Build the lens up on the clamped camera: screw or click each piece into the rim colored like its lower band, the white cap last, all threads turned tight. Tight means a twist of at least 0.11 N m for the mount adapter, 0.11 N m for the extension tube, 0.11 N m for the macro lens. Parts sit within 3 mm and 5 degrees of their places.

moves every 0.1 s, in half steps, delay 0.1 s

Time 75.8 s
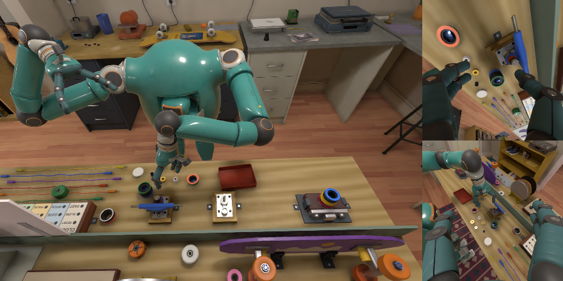C547 R405577375566553447443490418126t500425646i512574647m488574647e327608395 L450644348484598489458483411074t500547646i512455647m488455647e534612368

L388536509518458478500e359456493
L404558508509470483500e375492510
L431562505503482492500e416516516
L460558502
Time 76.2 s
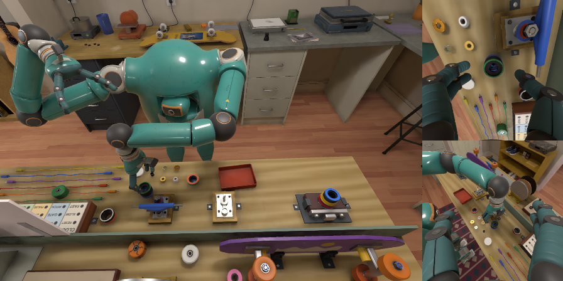C547 R405577376566553447443490418126t500425646i512574647m488574647e327608395 L428653351501600499483500401074t500547646i512455647m488455647e503602366

L484536501500498500500
hold
hold
hold
L502514496500500503500t500495500i500505500m500505500
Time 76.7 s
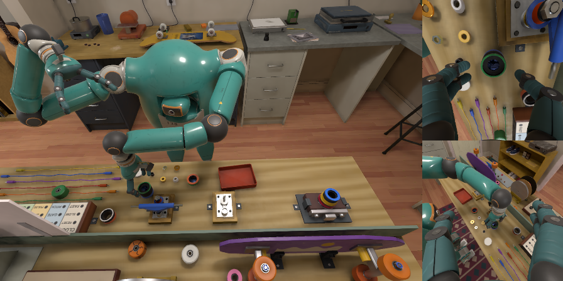C547 R405577376566553447443490418126t500425646i512574647m488574647e327608395 L424660351501600500485500401074t500547646i512455647m488455647e496606368

L502526496501500504500
L502534496i500505500m500505500
L500536497t500495500i500505500m500505500
L500532500t500495500i500505500m500505500
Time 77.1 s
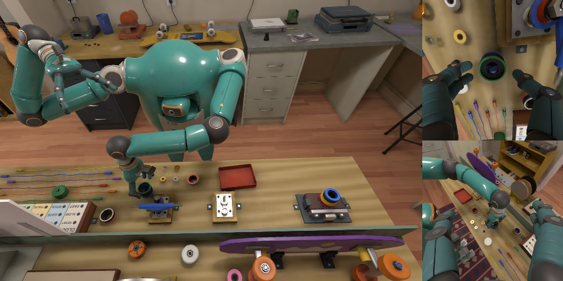C547 R405577376566553447443490418126t500425646i512574647m488574647e327608395 L424664350499600500485500401066t500542646i512459647m488459647e498608368

L500522500t500495500i500505500m500505500
L500512500t500495500i500505500m500505500
L500504500500498500500t500495500i500505500m500505500
Lt500495500i500505500m500505500
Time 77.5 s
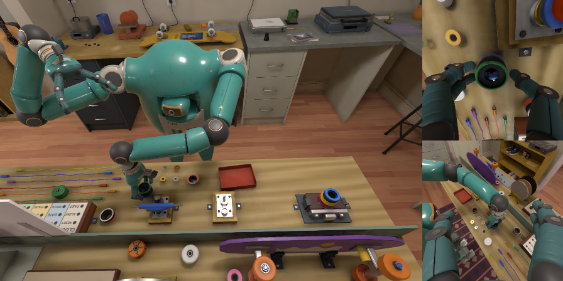C547 R405577376566553447443490418126t500425646i512574647m488574647e327608395 L424669350499600500485500401055t500537646i512464647m488465647e497611368

L500500500500496500500t500495500i500505500m500505500
Lt500495500i500505500m500505500
L500500500500498500500t500499500i500505500m500501500
Lt500494499i500504499m500504499
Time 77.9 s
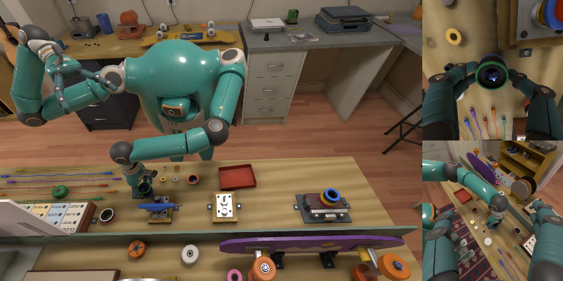C547 R405577376566553447443490418126t500425646i512574647m488574647e327608395 L424669350499600500487500401046t500532646i512469647m488469647e497611368

Lt500487497i500508498m500509498
Lt500482495i500512497m500513497
hold
L500494500t500482495i500514497m500514497
L503470500t500483495
L507440499499498501500
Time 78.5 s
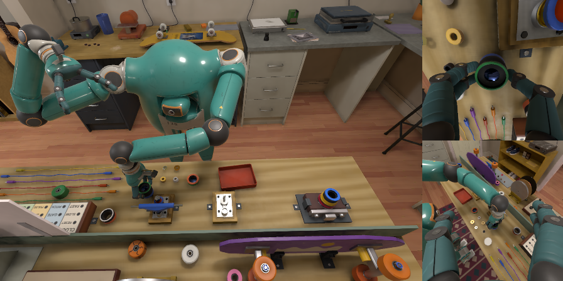C547 R405577376566553447443490418126t500425646i512574647m488574647e327608395 L424669350499600500488500401043t500530645i512470647m488470647e497611368

L521410496498490504500
L537392495498482510500
L558396495495470518500
L578410492492460524500
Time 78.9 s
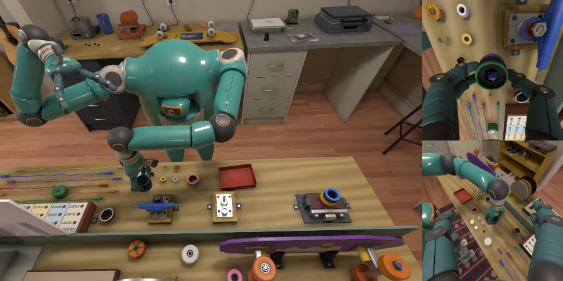C547 R405577376567553447443490418126t500425646i512574647m488574647e327608395 L429651350495600499495498400043t500530645i512470647m488470647e504603366

L597436489491450531500
L609458488489446535500e651532523
L619480489490446537500
L621490491490446537500
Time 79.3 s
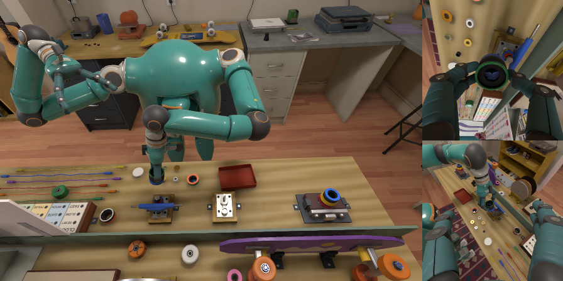C547 R405577376567553447443490418126t500425646i512574647m488574647e327608395 L449637347476596486531494405043t500530645i512470647m488470647e533604367

L621498491492446532500
L621500488494446528500
L621502488497446523500
L618502488499446517500
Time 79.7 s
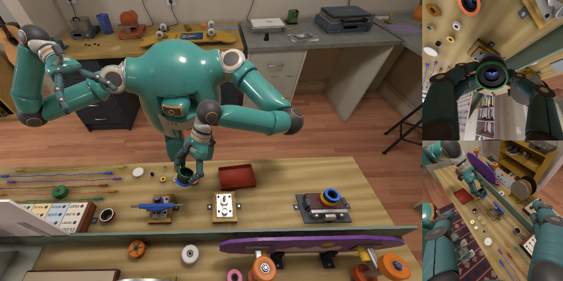C547 R405577376567553447443490418126t500425646i512574647m488574647e327608395 L475635344462586466567501426043t500530645i512470647m488470647e564613383

L619500487504446513500
L619500487507448510500
L619500487507448510500
L619500487508446512500
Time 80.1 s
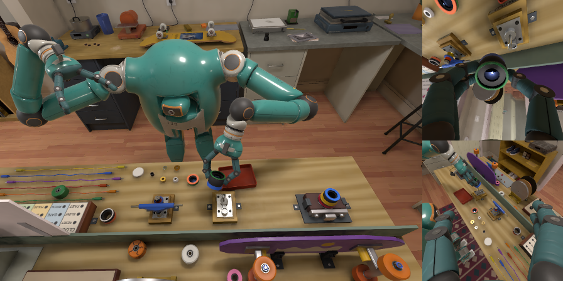C547 R405577376567553447443490418126t500425646i512574647m488574647e327608395 L501635341469583454590511459043t500530645i512470647m488470647e582614401

L619500487510446510500e543472569
L619500487511446509500e534468559
L618498485515446508500e523470542
L618498485522446506500e513472523
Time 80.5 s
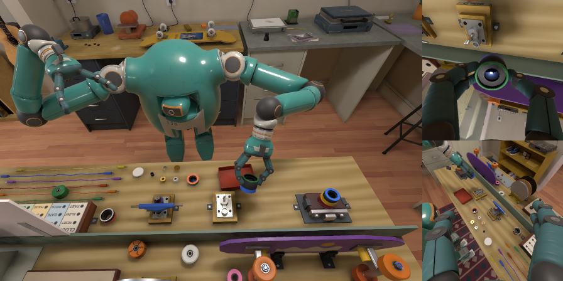C547 R405577376566553447443490418126t500425646i512574647m488574647e327608395 L528636338481584449598521499043t500530645i512470647m488470647e591608416

L617498484530446505500
L617496484535446505500
L617498484541446505500
L617498484541446505500
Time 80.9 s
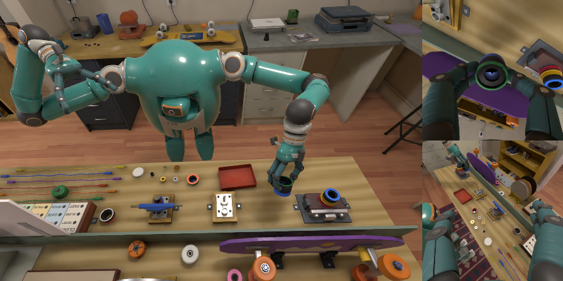C547 R405577376566553447443490418126t500425646i512574647m488574647e327608395 L554636335495593464588521543043t500530645i512470647m488470647e592603418

L618498482537448504500
L618500482532450502500
L617504484524460502500
L611508486517472501500
